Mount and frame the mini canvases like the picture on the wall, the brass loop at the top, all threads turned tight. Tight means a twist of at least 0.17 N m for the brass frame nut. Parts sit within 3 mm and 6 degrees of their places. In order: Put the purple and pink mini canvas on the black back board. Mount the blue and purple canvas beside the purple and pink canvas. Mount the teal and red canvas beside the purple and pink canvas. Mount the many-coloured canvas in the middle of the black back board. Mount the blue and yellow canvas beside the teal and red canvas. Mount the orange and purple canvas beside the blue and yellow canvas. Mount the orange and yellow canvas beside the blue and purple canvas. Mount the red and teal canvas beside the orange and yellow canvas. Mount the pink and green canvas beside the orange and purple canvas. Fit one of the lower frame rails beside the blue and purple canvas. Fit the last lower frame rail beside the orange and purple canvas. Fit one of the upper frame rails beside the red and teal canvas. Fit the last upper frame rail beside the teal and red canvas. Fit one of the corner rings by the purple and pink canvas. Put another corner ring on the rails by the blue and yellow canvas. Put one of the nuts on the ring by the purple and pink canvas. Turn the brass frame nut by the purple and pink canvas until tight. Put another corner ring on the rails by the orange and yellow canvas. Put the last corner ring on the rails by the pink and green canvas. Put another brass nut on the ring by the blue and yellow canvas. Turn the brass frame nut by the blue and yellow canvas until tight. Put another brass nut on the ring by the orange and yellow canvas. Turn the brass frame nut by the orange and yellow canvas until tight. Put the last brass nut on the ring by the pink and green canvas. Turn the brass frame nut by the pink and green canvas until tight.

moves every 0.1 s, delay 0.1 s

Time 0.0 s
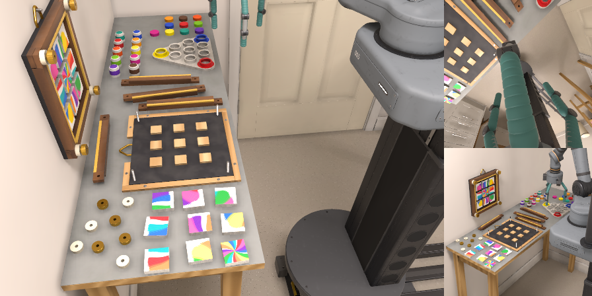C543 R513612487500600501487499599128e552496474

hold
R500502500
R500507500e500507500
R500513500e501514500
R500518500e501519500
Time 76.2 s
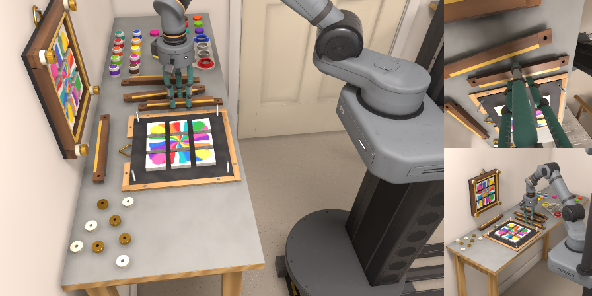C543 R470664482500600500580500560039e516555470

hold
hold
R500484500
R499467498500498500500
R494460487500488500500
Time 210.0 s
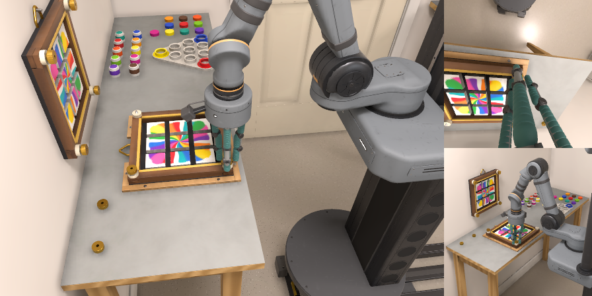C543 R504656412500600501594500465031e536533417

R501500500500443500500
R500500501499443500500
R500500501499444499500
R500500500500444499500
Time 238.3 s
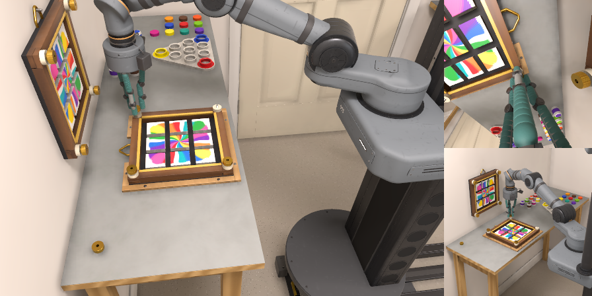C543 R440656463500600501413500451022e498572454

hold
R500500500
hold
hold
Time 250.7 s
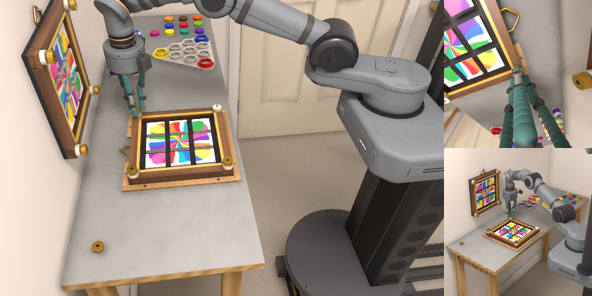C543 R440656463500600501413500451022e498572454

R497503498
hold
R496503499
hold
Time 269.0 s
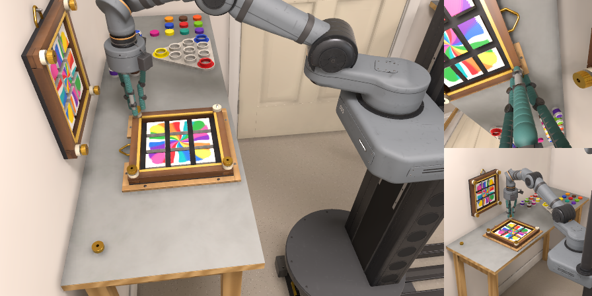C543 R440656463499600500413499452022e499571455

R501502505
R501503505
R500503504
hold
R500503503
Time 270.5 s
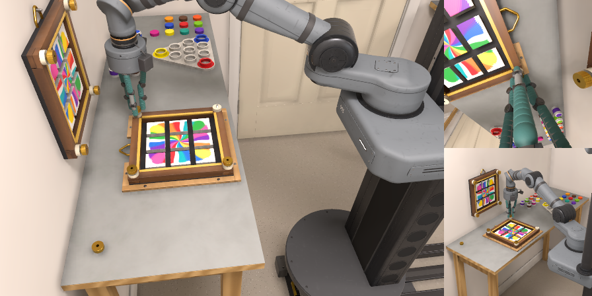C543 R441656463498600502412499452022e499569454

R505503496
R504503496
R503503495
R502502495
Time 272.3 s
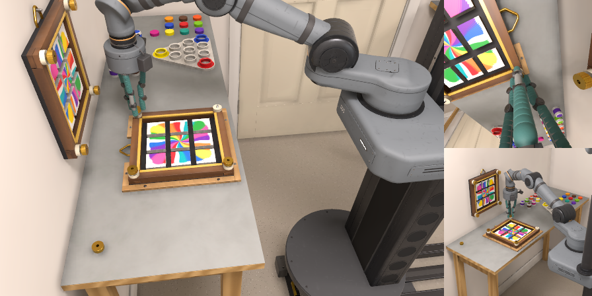C543 R441656463499600501412500452022e498571454

hold
R495503498
hold
R495502499
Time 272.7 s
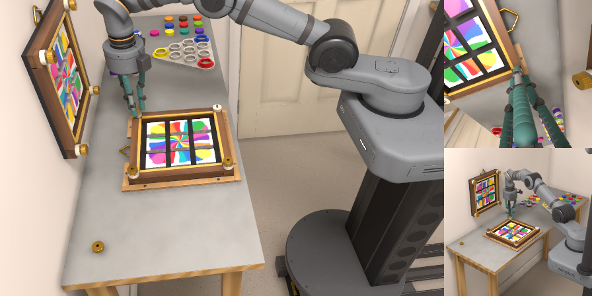C543 R440656463500600501412501452022e497573453

R496502500
R497503500
R498502501
R499502501
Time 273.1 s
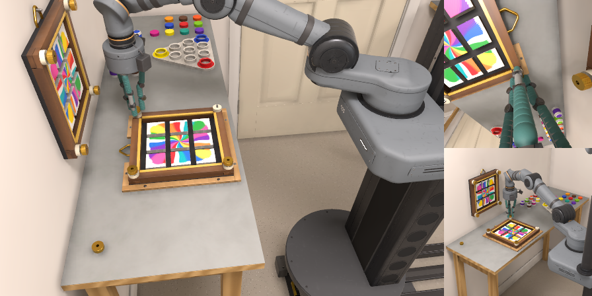C543 R440656463500600501412500452022e498572454

R500503501
R501503501
hold
hold
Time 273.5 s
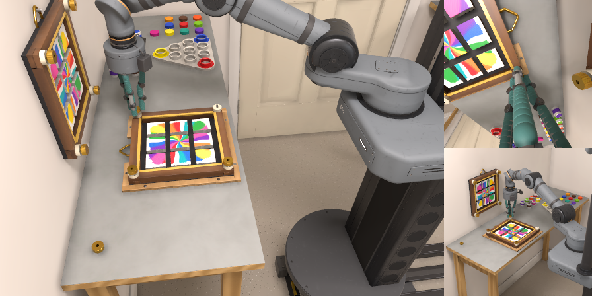C543 R440656463499600501412499452022e498571454

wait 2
R501502502
R501503503
R501503504
R502503503
hold
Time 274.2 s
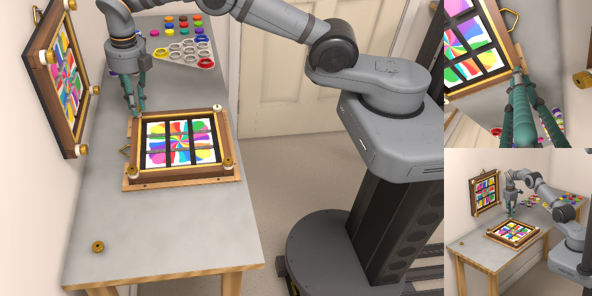C543 R440656463499600501412499452022e499570454

R502503504501502499500
hold
R503503505501500499500
R503503505500497499500
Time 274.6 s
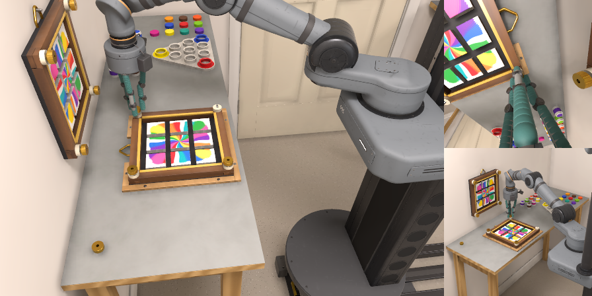C543 R441656463499600501412499452022e499570454

R503503504500497499500
R502503504501500499500
R502503503501503499500
R502503503500504499500
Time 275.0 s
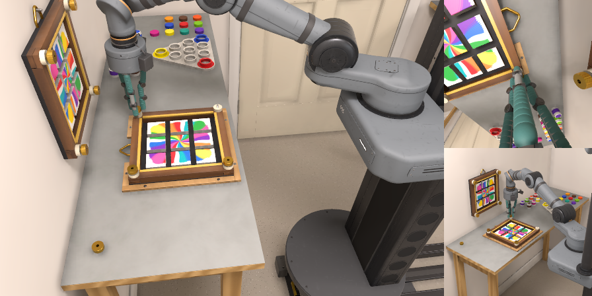C543 R441656463499600501413500452022e499570454

hold
hold
R502503503501505499500
R502502503501524499500
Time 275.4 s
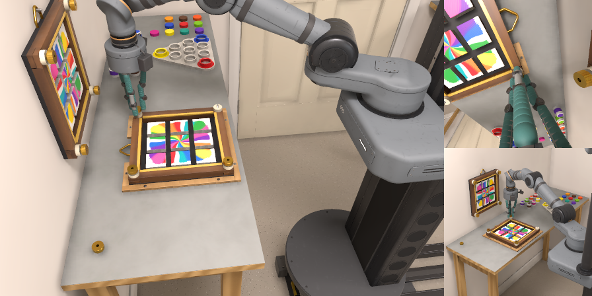C543 R441656463499600501410499455022e499570454

R502502503500542500500
R502502503500550500500
R502502504500551499500
R502502504499551499500
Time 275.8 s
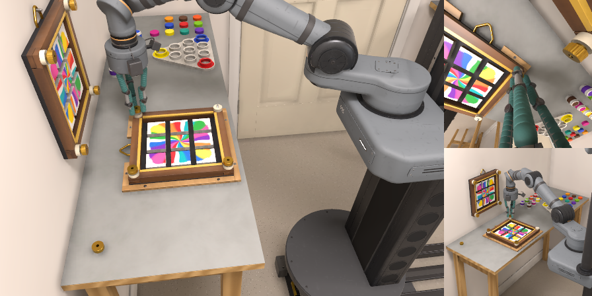C543 R441656463499600501402499522022e498569453

R502502504499550500500
R502502504500539500500
R502501504500526499500
R502502504500519499500
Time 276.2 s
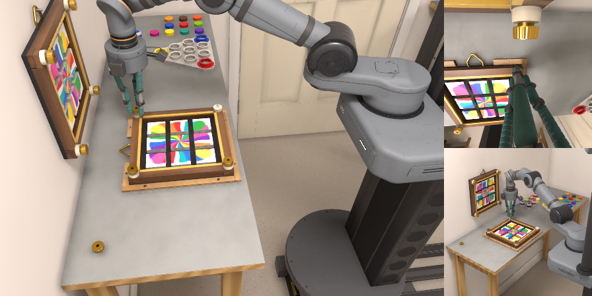C543 R441656463499600501430498571022e498569452

R502502504500518499500
R502501504500517499500
R502501504500517500500
R502502504500526500500
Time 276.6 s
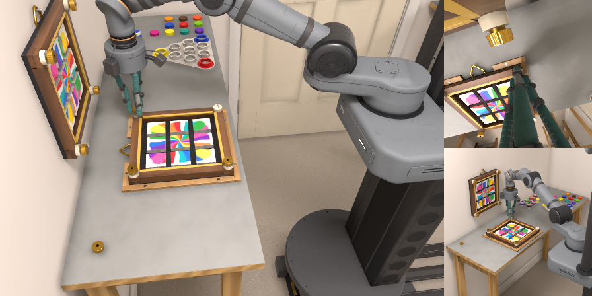C543 R441656463499600501454499589022e498569451

R502502504500540499500
R502501504500549499500
R502501504500551500500
R502502504500545500500
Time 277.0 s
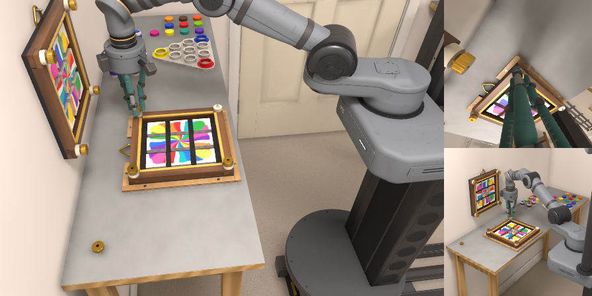C543 R441656463499600501514499599022e498570450

R502502504500532500500
R503502504500522500500
R503501504500518499500
R503502504500518499500
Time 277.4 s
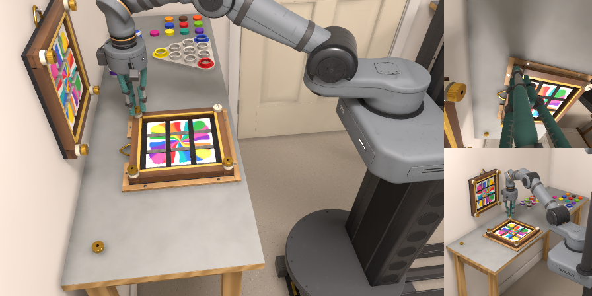C543 R440656463499600501550500587022e498570449

R503502504500518499500
R503502504500521499500
R503501504500533500500
R503502504500545500500
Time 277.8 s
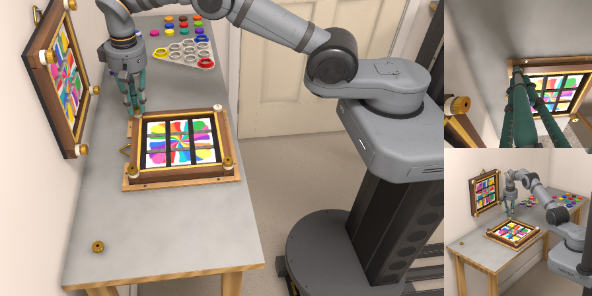C543 R440656463499600501577500564022e498570448

R503502504500550499500
R503502504500551499500
R503501504499551500500
R503501504499550500500
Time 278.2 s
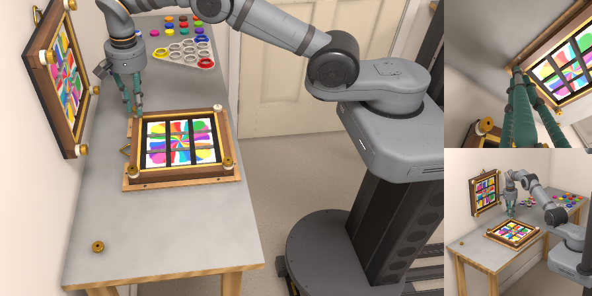C543 R440656463499600501600501494022e498572447

R503501504500535499500
hold
hold
hold
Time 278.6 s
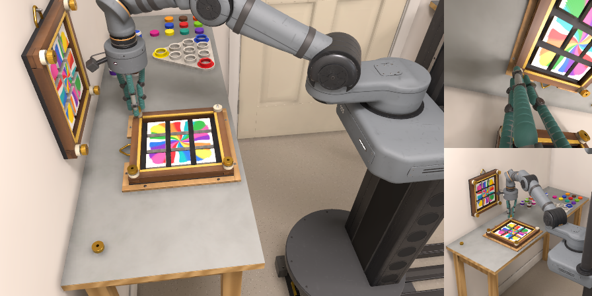C543 R440656463499600501594501465022e497573446

R502501503501494499510
R502501503501483499509
R501501502501466499500
R500500500500452500500
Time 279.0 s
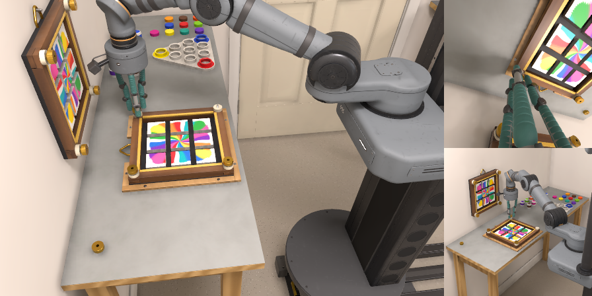C543 R441656464499600502600501501031e497572447

R500500500500445500500
R500500501500444499500
R500500500501444499500
R500500500500444500500
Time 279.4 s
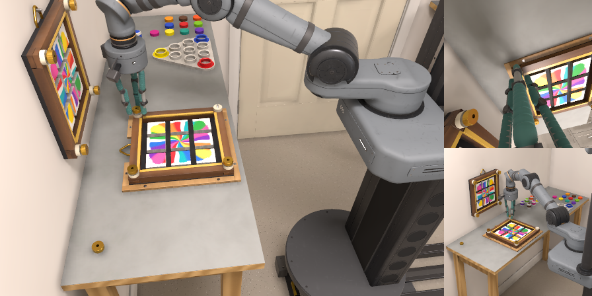C543 R441656464500600502573499568031e497571449

R500499500500444500500
R500500501500444500500
R500501500500444500500
R500501500500444499500
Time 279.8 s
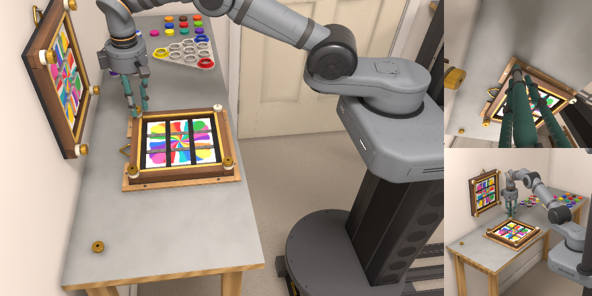C543 R441656464499600501496499600031e498570451

R501500500501444499500
R500500500500444500500
R500500500500444500500
R500500500500444500500
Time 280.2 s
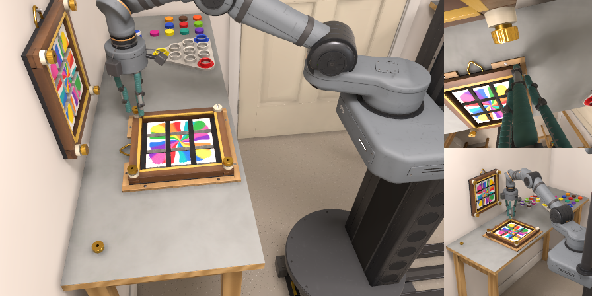C543 R441656464499600501422498563031e498570453

R500500500500444499500
R500500500501444499500
R500500500501444500500
R500500500500449500482
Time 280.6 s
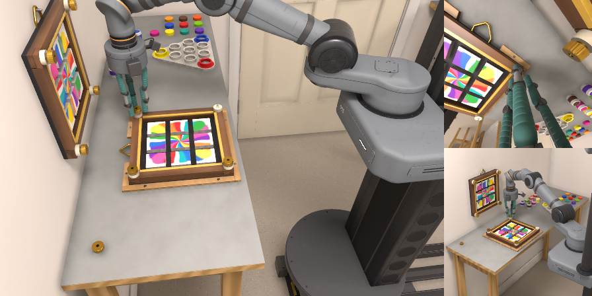C543 R441656464499600502404500474031e498571454

R501500500500475500500
R500500500500506500500
R500500502500533500500
R500500502500549500500
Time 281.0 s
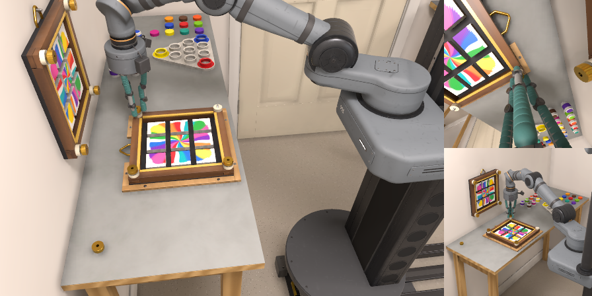C543 R441656463499600501402500482022e498571454

R501500502500555500500
R501500503500557500500
R501500503500558500500
R501500503500557501500
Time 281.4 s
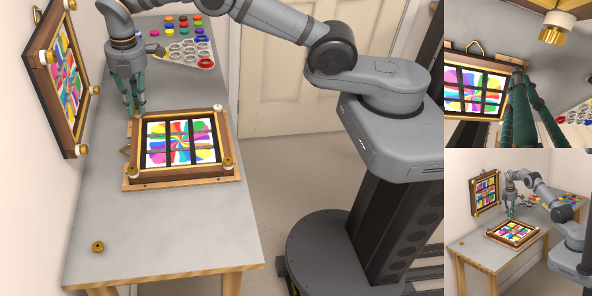C543 R441656463500600501420499560022e498570452

R501500503500557501500
R501500503499557500500
R501500503499557500500
R501500503500557500500
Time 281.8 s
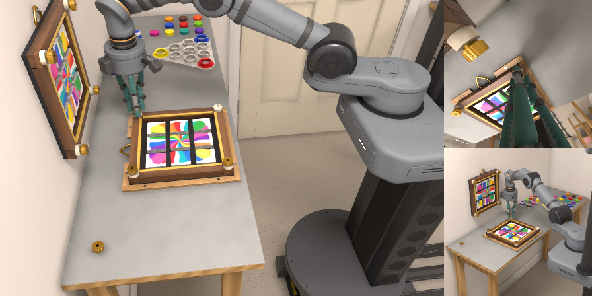C543 R441656463500600501492499600022e498570451

R501500503500557500500
R501500503500558500500
R501500503500558500500
R502500503500557500500
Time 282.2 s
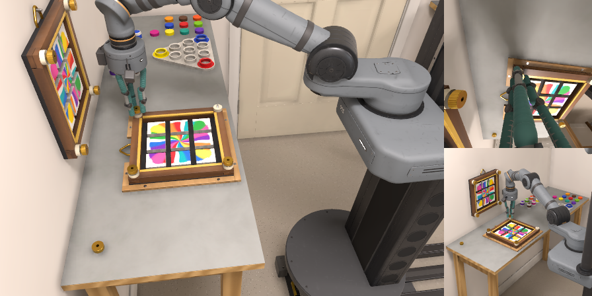C543 R440656463499600501570500571022e497571449

R502500503500557500500
R502500503500557500500
R502500503500557500500
R502500503500553500500
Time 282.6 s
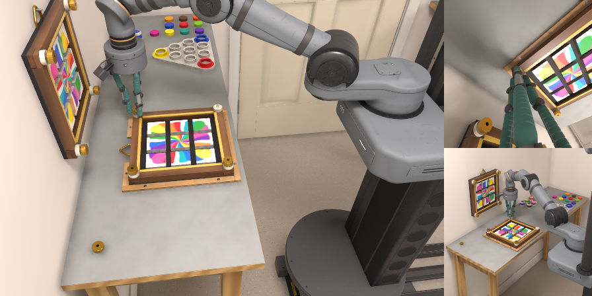C543 R440657463499600501600501495022e497572447

R502500502500534500500
hold
R502500502500503500500
hold
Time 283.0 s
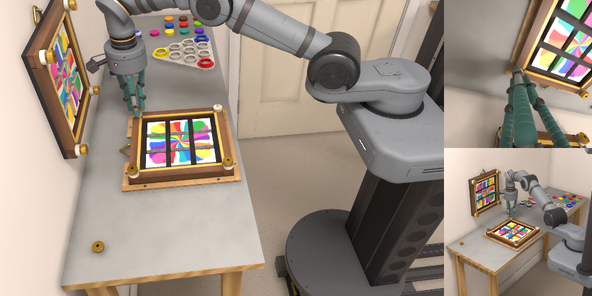C543 R440657463499600501594501466022e497573446

hold
R501500502500493499510
R501500502500482499509
R500500502500466500500
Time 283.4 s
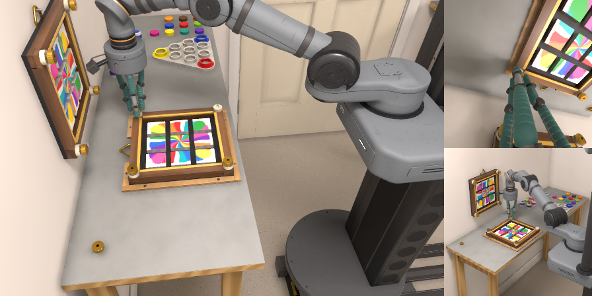C543 R441657464500600501598500479028e497573447

R500499500500452500500
R500499499501446500500
R500500499501444500500
R500500500500444500500
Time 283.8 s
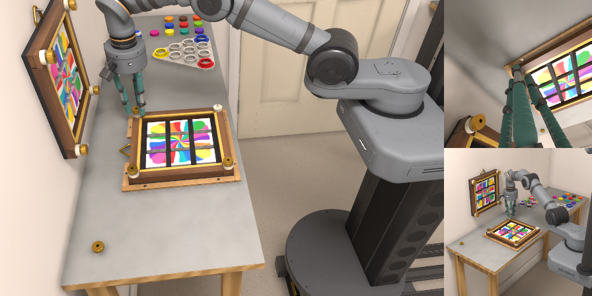C543 R441656464499600502584500554031e497571449

R500500500500444499500
R500500501500444499500
R500500500500444500500
R501500500500444500500
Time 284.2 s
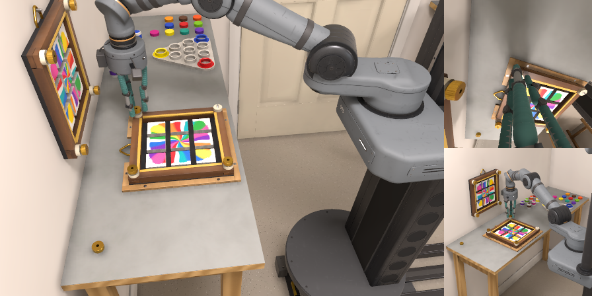C543 R440656464499600502515499599031e498570451

R500500499500444499500
R500501500500444499500
R500501500500444500500
R501500500500444500500
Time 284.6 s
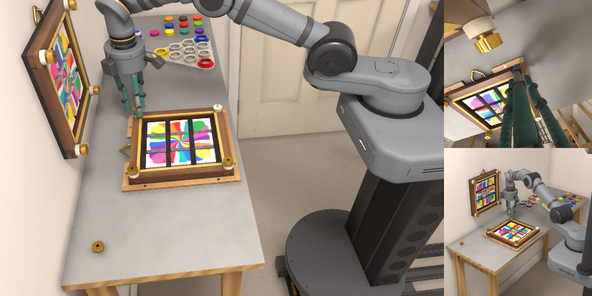C543 R441657464499600501436499577031e498570453

R500499500501444500500
R500500500501444500500
R500500500500444499500
R500500500500444499500
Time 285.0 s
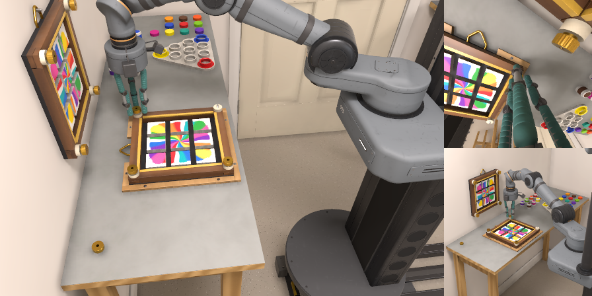C543 R441656464499600501400499502031e498571454

R500500500500449500482
R500500500500475500500
R500500501500506500500
R500500501500533500500
